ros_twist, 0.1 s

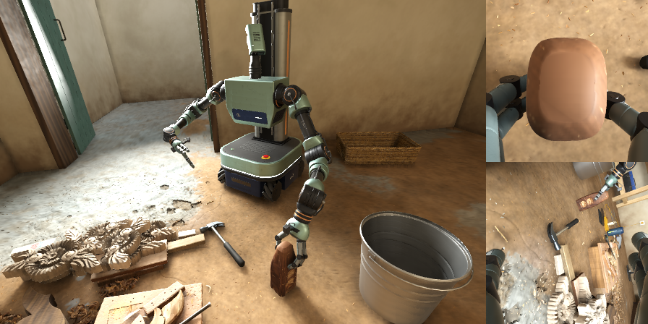R 390 -236 258, 19 90 -40, 43 29 86, 126, tips 0 -75 146, 12 74 147, -12 74 147. L 614 481 137, 48 -14 -87, -29 -96 0, 52, tips 0 33 145, 12 -35 146, -12 -36 146. Camera 1156 739 805, -71 -55 -44, -59 80 -5

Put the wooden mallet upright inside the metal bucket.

right_twist: {linear: {x: 0.000, y: 0.000, z: 0.000}, angular: {x: 0.00, y: 0.00, z: 0.00}}
right_gripper: {position: 0.126}
right_thumb: {thumb_x: 0.000, thumb_y: 0.000, thumb_z: 0.000}
right_index: {index_x: 0.000, index_y: 0.000, index_z: 0.000}
right_middle: {middle_x: 0.000, middle_y: 0.000, middle_z: 0.000}
left_twist: {linear: {x: -0.006, y: 0.010, z: 0.131}, angular: {x: 0.00, y: 0.00, z: 0.00}}
left_gripper: {position: 0.037}
left_thumb: {thumb_x: 0.000, thumb_y: 0.000, thumb_z: 0.000}
left_index: {index_x: 0.000, index_y: -0.004, index_z: 0.010}
left_middle: {middle_x: 0.000, middle_y: 0.000, middle_z: 0.000}
